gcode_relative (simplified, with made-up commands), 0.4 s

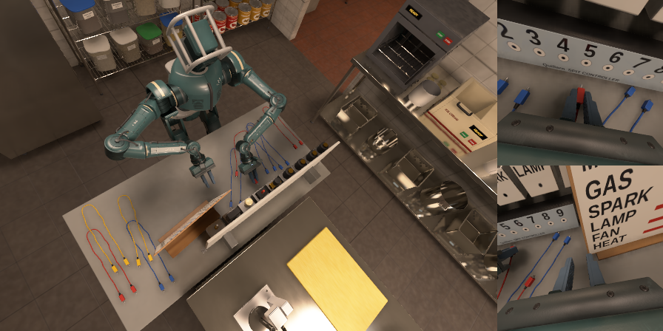R 479 -226 122, 74 0 -68, 1 -100 0, 24. L 583 0 55, 72 -1 -69, -1 -100 0, 13. Base. Camera 775 -494 1267, -21 38 -90, 61 77 19

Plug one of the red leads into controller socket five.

T2 G91 G1 X9.6 Y-8.8 Z0.1 A0.0 B-0.3 C0.8 S0.2
